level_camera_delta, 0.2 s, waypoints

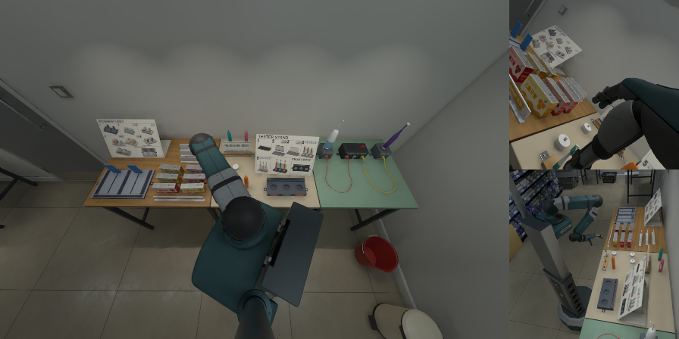R -192 895 382, -25 89 38, -42 -46 79, 96, tips 15 -10 124, 24 102 125, 6 104 125. Base. Head -64 57. Camera 1098, 0 84 54, 100 0 0

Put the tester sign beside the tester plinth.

R510495584491517497462t500521501i500476500m500479500 B500500500
